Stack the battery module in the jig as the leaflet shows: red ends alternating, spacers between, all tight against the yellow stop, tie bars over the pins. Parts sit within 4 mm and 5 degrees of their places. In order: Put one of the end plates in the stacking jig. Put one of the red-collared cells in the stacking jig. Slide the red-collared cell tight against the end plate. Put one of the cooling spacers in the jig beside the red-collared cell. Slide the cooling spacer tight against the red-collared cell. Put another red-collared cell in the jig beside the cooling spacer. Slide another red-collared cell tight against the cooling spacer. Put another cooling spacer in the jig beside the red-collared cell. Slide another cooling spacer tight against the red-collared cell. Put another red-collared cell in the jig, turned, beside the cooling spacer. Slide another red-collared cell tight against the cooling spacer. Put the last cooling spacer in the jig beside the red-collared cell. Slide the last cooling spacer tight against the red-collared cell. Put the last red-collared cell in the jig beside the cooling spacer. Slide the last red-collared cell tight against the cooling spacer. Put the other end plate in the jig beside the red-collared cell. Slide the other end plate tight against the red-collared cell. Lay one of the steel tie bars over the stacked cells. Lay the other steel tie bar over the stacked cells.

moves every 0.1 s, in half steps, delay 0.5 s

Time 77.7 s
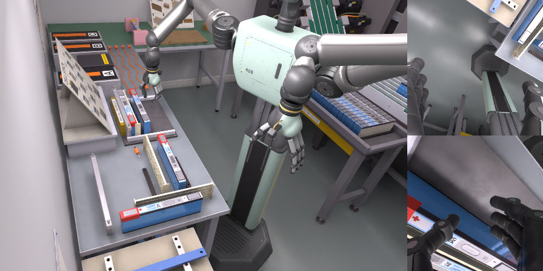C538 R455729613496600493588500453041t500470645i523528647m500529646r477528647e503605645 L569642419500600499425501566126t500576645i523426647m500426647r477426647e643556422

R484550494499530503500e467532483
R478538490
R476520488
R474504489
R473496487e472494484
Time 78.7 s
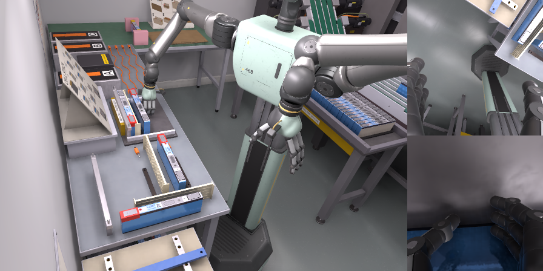C538 R448750610488599494540500408041t500470645i523529647m500529646r477529647e492617639 L569642419500600499425501566126t500576645i523426647m500426647r477426647e643557422

hold
hold
R507488501t500501500i500497499m500499500e510488509
R520472507t500505500i500494499m500495500r500496500e520476518
R525444507503502497500t500508500i500491500m500492500r500492501e535470527
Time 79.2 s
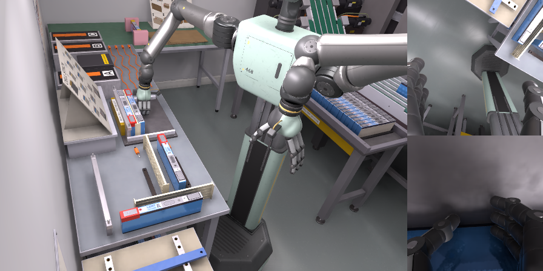C538 R443750608488599495540500408041t500470645i523529647m500529646r477528646e486616635 L568642419500600499425501566126t500576645i523426647m500426647r477426647e643556422

R520414507505500491500t500510500i500496500m500490500r500489500
R512396504505500487500t500504500i500496500m500496500r500496500
R509396496506498484500t500504500i500496500m500495500r500496500
R512416460505484487500t500503499i500497500m500499500
R521442424503468492500t500513495i500493498m500493498r500493498e479496487
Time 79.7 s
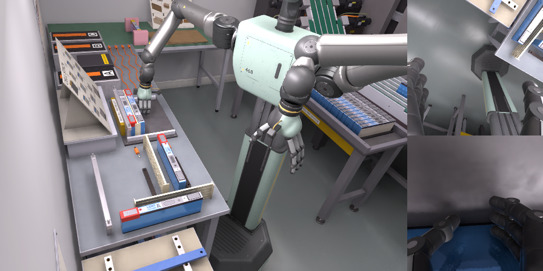C538 R444746609488599495540500408037t500472645i523525646m500527646r477527646e491612638 L568643419500600499425501566126t500576645i523426647m500426647r477426647e643556422

R528470400502458495500t500502500i500498500m500499500r500498500e466508481
R532488389501454497500t500506498i500496499m500496499r500497499e451514471
R535496386499452498500t500512496i500493498m500493498r500493498e443520463
R536498383499452498500t500499501i500500501m500500501r500500501
R535498386499452498500t500494503i500503502m500503502r500503502
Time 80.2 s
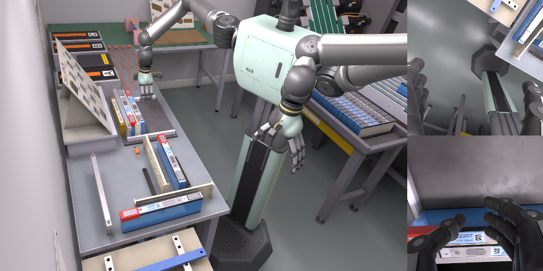C538 R448722604498600499547500412021t500480644i523519646m500519646r477519646e495606641 L569642419500600499425501566126t500576645i523426647m500426647r477426647e643556422

R535498386499452498500i500505502m500505502r500505502
R535498386499452498500
R535498386499452498500
R536498383497452499500
R535498386497454499500e437520390
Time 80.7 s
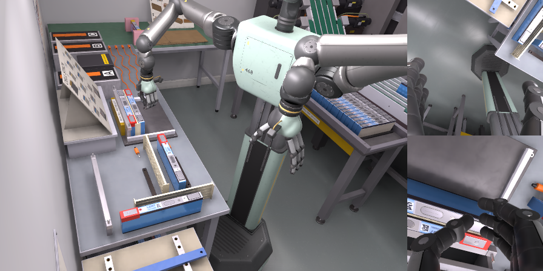C538 R455720573501600499580499440007t500489642i523513646m500514645r477514645e479612629 L569642419500600499425501566126t500576645i523426647m500426647r477426647e643557422

R533496387500452500500
R532496385500452500500
R536500388499452498500
R535500390499454498500
R530510401500458500500
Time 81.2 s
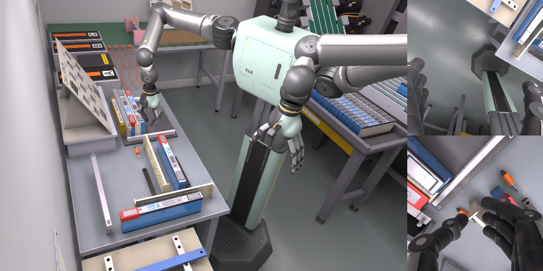C538 R464720542503600499598497481018t500481645i523517647m500517647r477517647e460619605 L568642419500600499425501566126t500576645i523426647m500426647r477426647e643557422

R526522416500466500500
R515532453500480500500
R507534486
R502522504e500504496
hold
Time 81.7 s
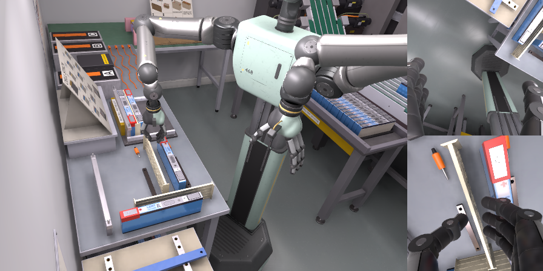C538 R472720511504600501597496525018t500481645i523517647m500517647r477517647e451623572 L569643419500600499425501566126t500576645i523426647m500426647r477426647e643557422

hold
hold
hold
hold
R501500502
